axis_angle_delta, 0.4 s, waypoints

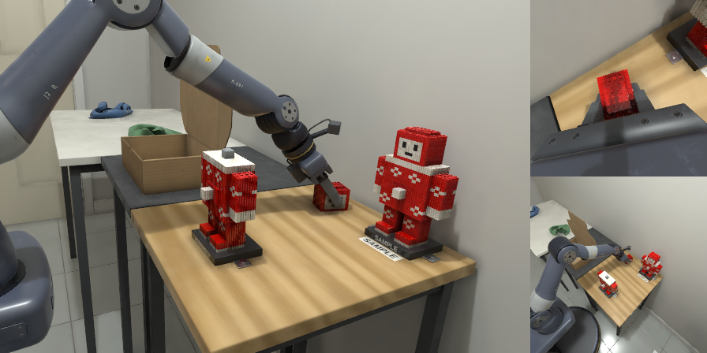R 724 -102 28, 57 -22 -79, -34 -94 1, 47. Base. Camera 132 -676 321, 55 78 -30, 82 -56 6

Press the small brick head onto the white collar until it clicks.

position: -4.2 -0.8 5.0; rotation: 0.04 -0.02 -1.00 11.5; gripper: 3.8
base: 0.0 0.0 0.0
